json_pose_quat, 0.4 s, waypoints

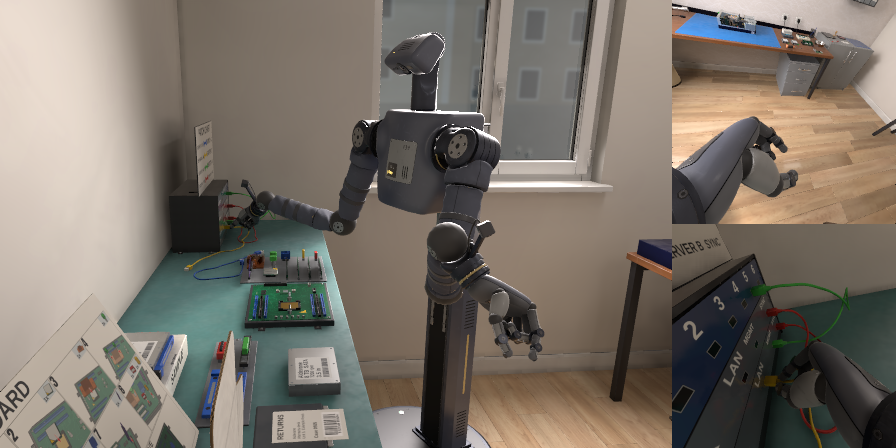R 365 -756 59, 66 -38 -65, -57 -81 -11, 0, tips 14 43 123, 16 59 126, 7 44 68, -10 40 61, -21 39 55. L 338 647 170, 37 62 -70, 92 -34 19, 17, tips 15 -24 124, 15 -69 125, 6 -43 74, -9 -40 65, -22 -39 59. Base. Camera 981 1166 577, -48 -84 -25, -87 49 1
{"right": {"position": [0.365, -0.756, 0.059], "rotation": [0.078, 0.858, -0.294, 0.414], "gripper": 0.000, "thumb": [0.014, 0.043, 0.123], "index": [0.016, 0.059, 0.126], "middle": [0.007, 0.044, 0.068], "ring": [-0.010, 0.040, 0.061], "little": [-0.021, 0.039, 0.055]}, "left": {"position": [0.338, 0.647, 0.170], "rotation": [0.145, -0.733, -0.558, -0.362], "gripper": 0.017, "thumb": [0.015, -0.024, 0.124], "index": [0.015, -0.069, 0.125], "middle": [0.006, -0.043, 0.074], "ring": [-0.009, -0.040, 0.065], "little": [-0.022, -0.039, 0.059]}, "base": [0.000, 0.000, 0.000]}

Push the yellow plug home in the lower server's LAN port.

{"right": {"position": [0.364, -0.756, 0.057], "rotation": [0.080, 0.860, -0.289, 0.414], "gripper": 0.019, "thumb": [0.015, 0.024, 0.124], "index": [0.015, 0.072, 0.124], "middle": [0.007, 0.043, 0.074], "ring": [-0.010, 0.041, 0.065], "little": [-0.022, 0.040, 0.058]}, "left": {"position": [0.340, 0.645, 0.169], "rotation": [0.146, -0.733, -0.558, -0.361], "index": [0.015, -0.070, 0.126], "middle": [0.007, -0.043, 0.073], "little": [-0.021, -0.039, 0.059]}, "base": [0.000, 0.000, 0.001]}
